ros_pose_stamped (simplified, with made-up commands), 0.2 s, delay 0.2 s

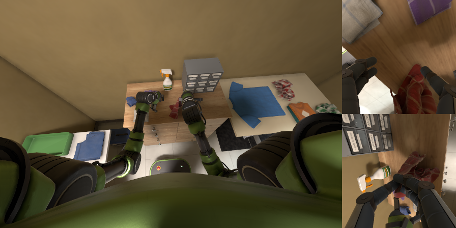R 513 -121 406, 59 -1 -80, -80 0 -59, 0, tips 0 -7 144, 12 -2 144, -12 1 146. L 563 51 268, 11 -9 -99, 77 -62 14, 84, tips 0 51 146, 12 -50 146, -12 -50 147. Base. Camera 96 -5 1015, 45 -4 -89, -8 -100 0
right_pose: {position: {x: 0.5133, y: -0.1214, z: 0.4057}, orientation: {x: -0.670, y: 0.674, z: -0.223, w: 0.219}}
right_gripper: {position: 0.0000}
right_thumb: {thumb_x: 0.0000, thumb_y: -0.0067, thumb_z: 0.1437}
right_index: {index_x: 0.0115, index_y: -0.0022, index_z: 0.1437}
right_middle: {middle_x: -0.0115, middle_y: 0.0013, middle_z: 0.1463}
left_pose: {position: {x: 0.5630, y: 0.0508, z: 0.2681}, orientation: {x: 0.899, y: 0.433, z: 0.032, w: 0.064}}
left_gripper: {position: 0.0845}
left_thumb: {thumb_x: 0.0000, thumb_y: 0.0514, thumb_z: 0.1455}
left_index: {index_x: 0.0115, index_y: -0.0503, index_z: 0.1462}
left_middle: {middle_x: -0.0115, middle_y: -0.0501, middle_z: 0.1467}
base: {forward: 0.0000, left: 0.0000, turn_left: 0.000}

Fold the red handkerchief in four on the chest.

right_pose: {position: {x: 0.5134, y: -0.1214, z: 0.4057}, orientation: {x: -0.670, y: 0.674, z: -0.223, w: 0.219}}
right_thumb: {thumb_x: 0.0000, thumb_y: 0.0109, thumb_z: 0.1340}
right_index: {index_x: 0.0115, index_y: -0.0120, index_z: 0.1381}
right_middle: {middle_x: -0.0115, middle_y: -0.0156, middle_z: 0.1378}
left_pose: {position: {x: 0.5452, y: 0.0378, z: 0.2897}, orientation: {x: 0.891, y: 0.441, z: -0.043, w: 0.101}}
left_gripper: {position: 0.0574}
left_thumb: {thumb_x: 0.0000, thumb_y: 0.0369, thumb_z: 0.1455}
left_index: {index_x: 0.0115, index_y: -0.0350, index_z: 0.1462}
left_middle: {middle_x: -0.0115, middle_y: -0.0361, middle_z: 0.1468}
base: {forward: 0.0001, left: 0.0000, turn_left: 0.000}
